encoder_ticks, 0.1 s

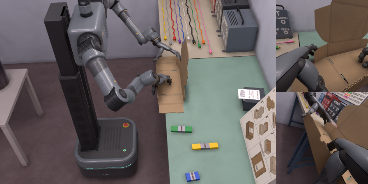R joints 36 65 -83 123 12 -28 53, 419 -57 810, 2 13 -99, 66 75 11, 96, tips 17 -14 120, 29 101 125, 6 111 123, -18 103 121. L joints 9 71 -56 112 1 -4 101, 472 161 826, 0 -64 -77, -99 9 -8, 96, tips 16 37 106, 32 -131 105, 6 -131 108, -20 -131 104. Torso joints 683. Base. Camera 403 -1509 2181, -6 72 -69, 100 1 -7
2457,2783,1101,3445,2186,1731,2647,96,17,-14,120,29,101,125,6,111,123,-18,103,121,2152,2857,1407,3317,2059,2001,3200,96,16,37,106,32,-131,105,6,-131,108,-20,-131,104,683,0,0,2048

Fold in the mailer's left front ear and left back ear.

2485,2777,1075,3436,2230,1724,2633,96,17,-15,120,29,104,124,6,107,124,-17,101,121,2082,2799,1477,3342,2034,1918,3212,96,17,30,113,32,-130,107,6,-122,115,-19,-123,111,682,0,0,2048
